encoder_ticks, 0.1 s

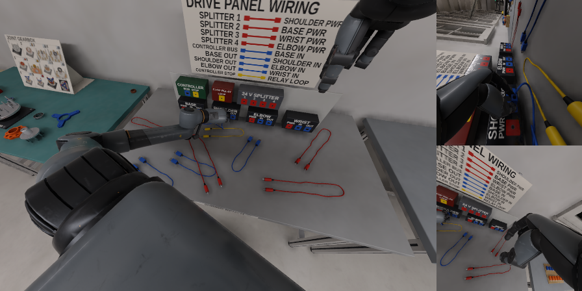R joints 117 55 -66 102 -89 96 -106, 437 26 444, 0 0 -100, 100 0 0, 16, tips 17 24 124, 26 69 125, 6 44 75, -13 40 67. L joints -3 66 -26 99 -19 3 27, 592 348 53, 73 19 -65, -45 86 -26, 2, tips 16 -33 123, 25 -60 125, 6 -45 63, -14 -43 56. Torso joints 688. Base. Head 35 54. Camera 111 43 584, 49 34 -80, 58 -82 0
3375,2668,1296,3210,1031,3141,839,16,17,24,124,26,69,125,6,44,75,-13,40,67,2012,2802,1753,3177,1828,2088,2360,2,16,-33,123,25,-60,125,6,-45,63,-14,-43,56,688,0,0,2048,2449,2657

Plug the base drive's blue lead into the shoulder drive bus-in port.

3375,2669,1297,3210,1031,3141,840,16,17,24,124,25,69,125,6,44,75,-13,40,67,1981,2742,1798,3179,1799,2074,2321,0,18,-43,121,24,-51,122,6,-45,63,-14,-43,56,688,0,0,2048,2449,2657
